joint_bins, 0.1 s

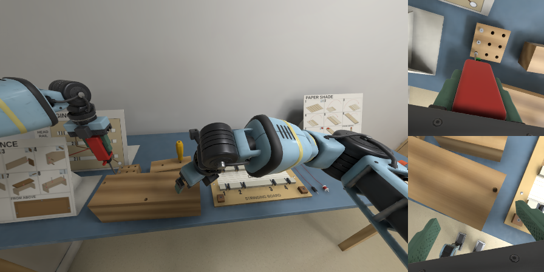R joints 104 24 -80 119 -112 86 58, 438 -8 189, 35 24 -90, 57 -82 0, 110. L joints 125 40 -107 69 -76 90 30, 589 335 215, -1 0 -100, 5 -100 0, 42. Torso joints 470. Base. Camera 159 -9 547, 82 -8 -57, -10 -99 0

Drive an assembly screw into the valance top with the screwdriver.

128 128 128 128 128 128 128 255 131 128 129 127 129 131 128 74 128 128 128 128
